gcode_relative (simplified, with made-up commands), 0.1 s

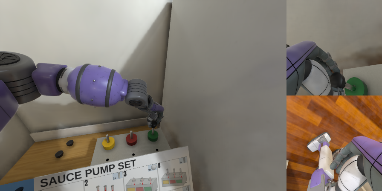R -29 -214 472, 75 43 -51, -60 12 -79, 30, tips 15 25 124, 21 69 125, 4 69 126, -12 70 122. L 536 38 1007, 9 11 -99, -79 61 -1, 28, tips 15 -24 124, 24 -67 126, 6 -67 125, -10 -43 55. Base. Camera 181 18 1330, 88 17 -45, 20 -98 0

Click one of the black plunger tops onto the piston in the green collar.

T1 G91 G1 X0.0 Y0.0 Z0.0 A0.0 B0.0 C0.0 S29.6
T2 G91 G1 X0.0 Y0.1 Z-1.6 A0.0 B0.0 C0.0 S13.7
